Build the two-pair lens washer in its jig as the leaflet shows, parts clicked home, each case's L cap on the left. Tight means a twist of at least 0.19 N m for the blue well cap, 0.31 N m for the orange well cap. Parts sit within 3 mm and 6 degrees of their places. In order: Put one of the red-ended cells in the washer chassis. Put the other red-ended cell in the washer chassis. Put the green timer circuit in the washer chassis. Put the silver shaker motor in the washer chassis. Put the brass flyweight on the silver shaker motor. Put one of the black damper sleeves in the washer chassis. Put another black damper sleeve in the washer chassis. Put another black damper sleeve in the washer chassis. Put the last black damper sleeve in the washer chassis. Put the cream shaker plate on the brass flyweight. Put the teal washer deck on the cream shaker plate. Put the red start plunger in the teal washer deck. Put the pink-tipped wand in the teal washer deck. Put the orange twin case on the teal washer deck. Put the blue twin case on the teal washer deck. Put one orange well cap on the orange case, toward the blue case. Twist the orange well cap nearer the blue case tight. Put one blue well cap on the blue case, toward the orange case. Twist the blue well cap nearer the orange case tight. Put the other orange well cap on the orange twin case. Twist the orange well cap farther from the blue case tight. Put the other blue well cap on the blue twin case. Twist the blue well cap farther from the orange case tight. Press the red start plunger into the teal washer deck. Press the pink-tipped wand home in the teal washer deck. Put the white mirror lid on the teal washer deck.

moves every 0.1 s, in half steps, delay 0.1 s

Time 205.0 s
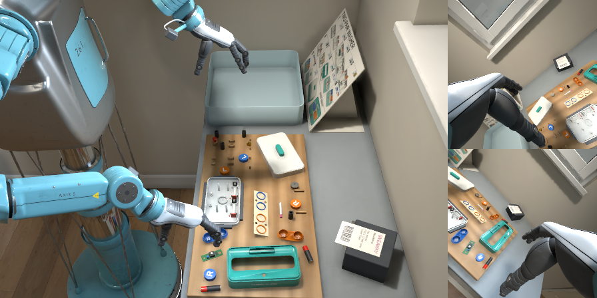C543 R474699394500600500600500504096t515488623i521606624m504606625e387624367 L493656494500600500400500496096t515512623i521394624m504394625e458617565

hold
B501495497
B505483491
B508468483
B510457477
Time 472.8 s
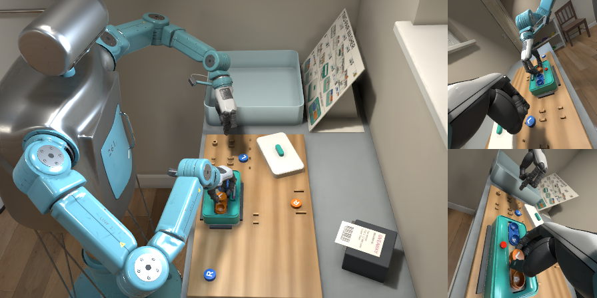C543 R489745466501600500557499582023t517527624i524565625m505565624e451703377 L493732521499597476462522590000t521456580i517452625m506457574e434684603

R502502499498500501500t495499499i500500499m500503500
Rt497499499i500501499m500503500
Rt498499499i500502500m500504500
R503496501t499495500i500504500m500508501
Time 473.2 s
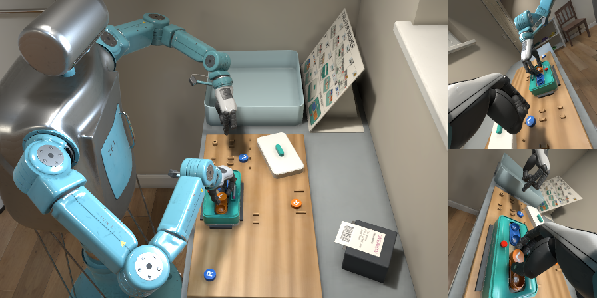C543 R489745466500600500557500582027t512524624i525566625m505566623e451703377 L493732522499597476462522590000t521456580i517452625m506457574e434684603

R503478501t501496500i499505500m501510501
R503460493t503498500i499503500m501511502e509476489
R499448474504498499500t503501500m501506501e499466469
R498450446510496501500m500499501
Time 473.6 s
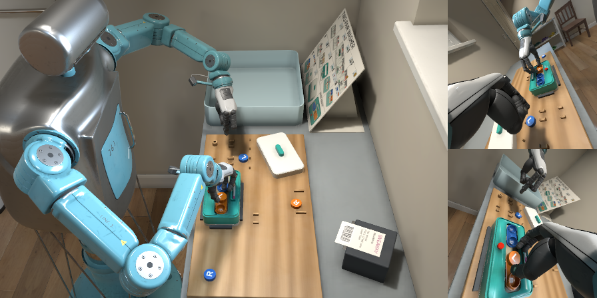C543 R489739464500600500557500582038t514521624i524571625m506577625e452698374 L493732522499597475462522590000t521456580i517452625m506457574e434684603

R499470412514494500500m500495500
R499490390516492499500m500494500
R498496381519490499500
R498496386519490499500
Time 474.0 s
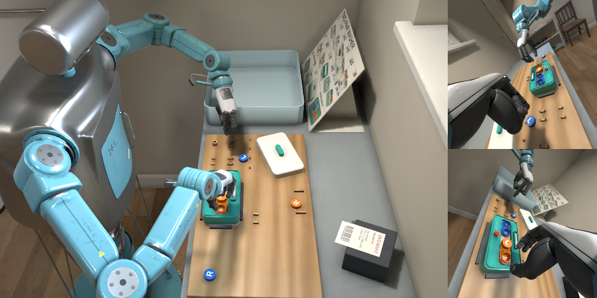C543 R489733445501599511552490585034t515522624i524571625m506572625e436690356 L493732521499597475462522590000t521456580i517452625m506457574e434684603

R499496395516492499500
R499498412513494498500
R498498436511496498500
R501500461506496498500
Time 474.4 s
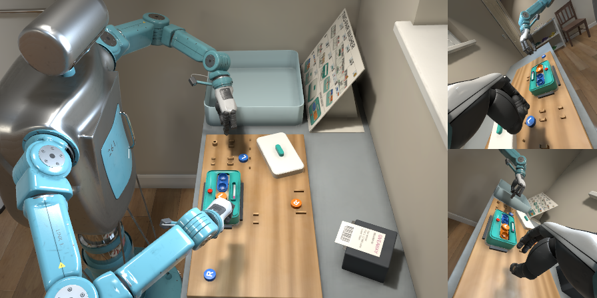C543 R488732425501597523548480585034t515522624i524571625m506571625e422684347 L493732521499597475462522590000t521456580i517452625m506457574e434684603

R501500483
hold
hold
hold
hold
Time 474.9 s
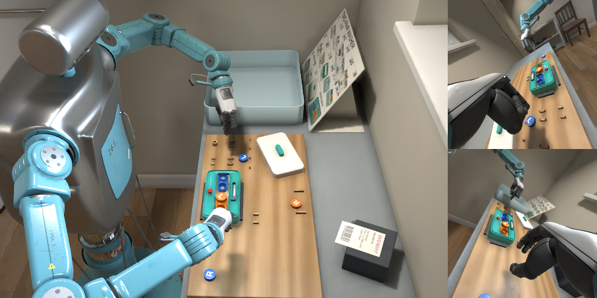C543 R488732421501597524546478586034t515522624i524571625m506571625e421683346 L493732522499597476462522590000t521456580i517452625m506457574e434684603

hold
hold
R498502501
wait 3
Lt500499501i500499501
Lt499500513i499487503m499500508
Lt497514535i500467505m498494528
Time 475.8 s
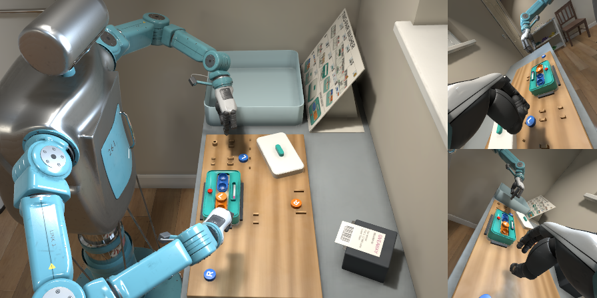C543 R488732421501597524546478586034t515522624i524571625m506571625e421683346 L493732521499597475462522590000t521456581i517451625m506457574e434684603

Lt495542542i502454502m499468546
Lt495553528i506455497m499446540
Lt497541510i506470495m501446522
Lt499521499i505486496m503468504
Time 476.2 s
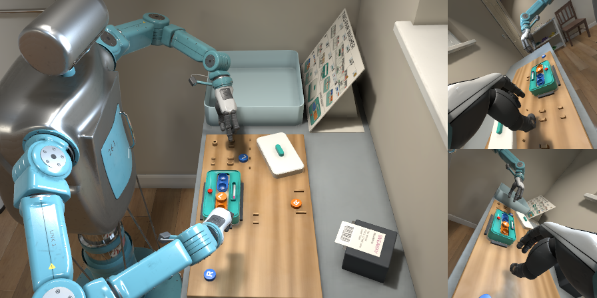C543 R488732421501597524546478586034t515522624i524571625m506571625e421683346 L493732521499597476462522590072t516498625i520403627m504418624e434684603

Lt500509498m502484500
Lt500504499
hold
L499502496500502500500t500493501i500508501m500505500
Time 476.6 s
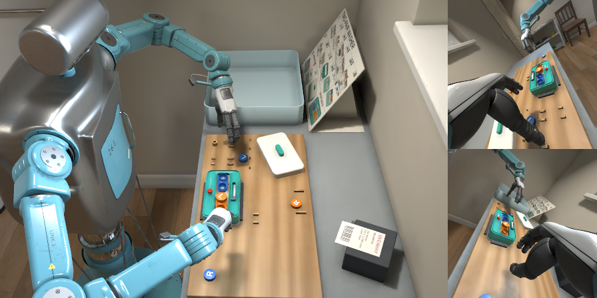C543 R488732421501597524546478586034t515522624i524571625m506571625e421683346 L493732521499597475462522590096t515512623i524395624m507394625e434684603

L499504477502514496500t500488501i500513501m500511500
L497504456506526494500t500488501i500515501m500512500
L497506442507534493500t500488500i500513500m500512500e552520466
L496506436509538492500t500488500i500513500m500512500
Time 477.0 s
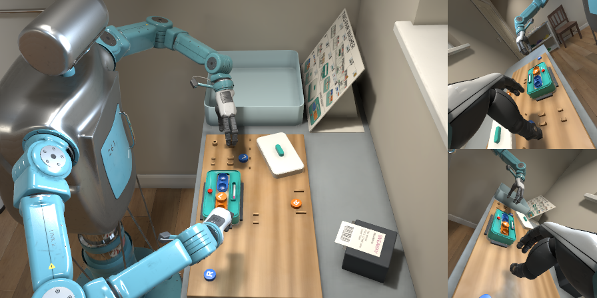C543 R488732421501597524546478586034t515522624i524571625m506571625e421683346 L493733515499598478475521594078t515500624i524409625m506405625e441687598

L496506436509538492500t500487500i500513500m500512500
L494508434507538493500t500487500i500513500m500512500
L494508434507540493500t500489500i500510500m500512500
L494506434507540493500t500490500i500505500m500511500
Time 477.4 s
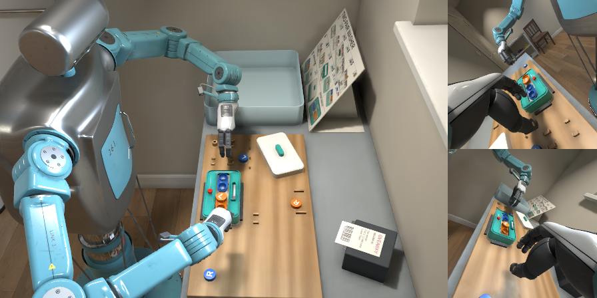C543 R488732421501597524546478586034t515522624i524571625m506571625e421683346 L492735501499599484504516599047t515485624i524425625m506420625e453692586

L496506433508540494500t500498500i500503500m500505500
L496508433508538494500t500498500m500504500
L494508434508538494500m500501500
L494508434508540497500t500494499i500503500m500504499
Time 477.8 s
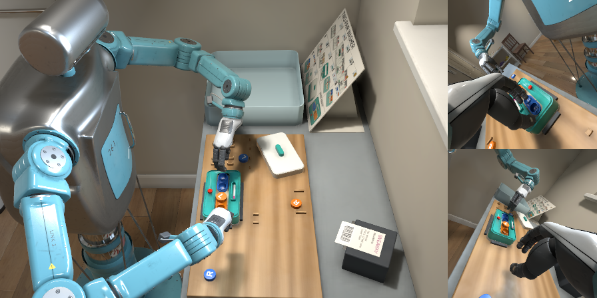C543 R488732421501597524546478586034t515522624i524571625m506571625e421683346 L491736487500600491534509594036t515480624i524429625m506428625e465694570

L494506434508540497500t500499500i500501500m500501500
L496506436508540497500t500493499i500503500m500504499
L496508436508538497500t500501500i500498500m500499500e533484408
L494510441508534497500t500501500i500498500
